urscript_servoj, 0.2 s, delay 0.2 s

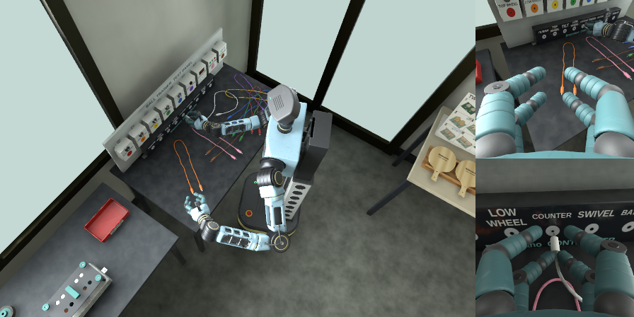R joints 10 7 -30 91 -55 -60 162, 601 -203 66, 85 -43 -30, -44 -90 1, 25, tips 19 -22 131, 19 19 130, -19 10 132, -19 -7 131. L joints -42 52 54 119 120 -67 34, 402 359 255, 58 -69 -42, -76 -64 0, 22, tips 19 19 131, 19 -19 131, -19 -19 131, -19 19 131. Torso joints 663. Base. Camera 122 842 1731, 7 -45 -89, -98 -21 3
servoj([0.1792, 0.1229, -0.5158, 1.5825, -0.9586, -1.0487, 2.8239]) # right
rq_move(198) # right
set_thumb([0.019, -0.022, 0.131]) # right
set_index([0.019, 0.019, 0.130]) # right
set_middle([-0.019, 0.010, 0.132]) # right
set_ring([-0.019, -0.007, 0.131]) # right
servoj([-0.7287, 0.9005, 0.9503, 2.0774, 2.0919, -1.1740, 0.5872]) # left
rq_move(206) # left
set_thumb([0.019, 0.019, 0.131]) # left
set_index([0.019, -0.019, 0.131]) # left
set_middle([-0.019, -0.019, 0.131]) # left
set_ring([-0.019, 0.019, 0.131]) # left
set_torso([0.663])
set_base([0.000, 0.000, 0.0000])

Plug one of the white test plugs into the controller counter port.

servoj([0.2045, 0.1207, -0.5057, 1.5508, -0.9474, -1.0338, 2.8233]) # right
set_index([0.019, 0.018, 0.130]) # right
set_middle([-0.019, -0.006, 0.124]) # right
set_ring([-0.019, 0.008, 0.123]) # right
rq_move(205) # left
set_base([0.000, 0.000, -0.0001])
